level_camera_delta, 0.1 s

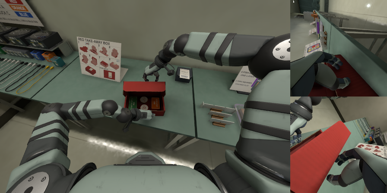R 38 398 400, 15 99 5, -98 14 10, 36, tips 12 15 104, 19 63 106, 5 64 105, -8 34 56. L 11 561 264, 8 83 56, -99 0 13, 35, tips 13 -16 104, 20 -63 105, 5 -63 105, -8 -34 56. Base. Head 0 54. Camera 1432, 0 81 59, 100 0 0

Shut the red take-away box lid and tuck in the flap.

R500515474505504499501t500500500i501500499r500500500 L500500499499500500501t500500500i500500500m500500500r500500500 B500500500
